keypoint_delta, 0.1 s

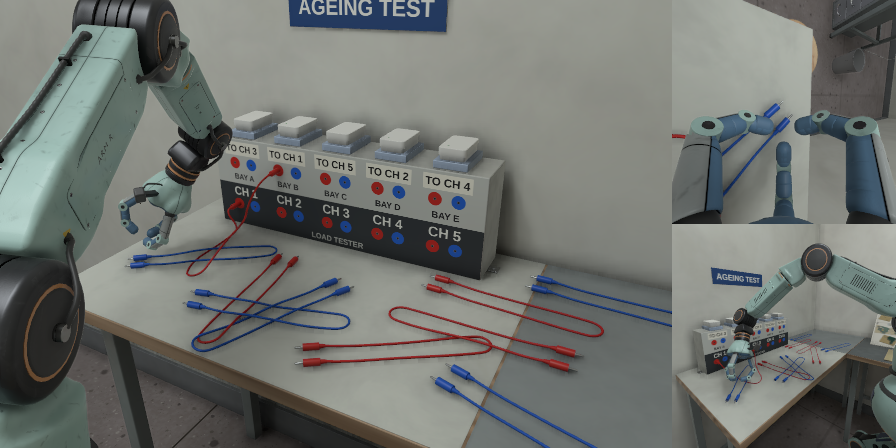R -393 484 970, -58 81 -7, -49 -28 82, 26, tips 0 -21 132, 18 11 133, -18 10 132. Base. Camera 546, -1 43 90, 100 3 0

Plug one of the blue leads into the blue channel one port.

R496521512500498489490493492i500500500m500500500 B500500500
